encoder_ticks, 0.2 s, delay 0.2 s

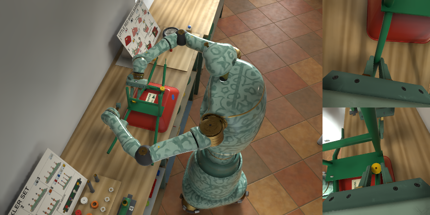R joints 96 25 -95 83 -80 61 -63, 540 17 960, -4 65 -76, 100 6 0, 26. L joints 86 38 -84 79 -109 91 -87, 562 178 896, -5 -34 -94, -99 14 0, 15. Torso joints 292. Base. Camera 68 1038 2391, 17 -57 -80, -96 -30 0
3139,2330,968,2987,1142,2740,1329,26,3029,2484,1096,2945,809,3078,1053,15,292,0,0,2048

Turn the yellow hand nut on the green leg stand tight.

3220,2371,858,3218,742,2548,2156,0,3031,2484,1095,2946,807,3080,1052,0,292,0,0,2048
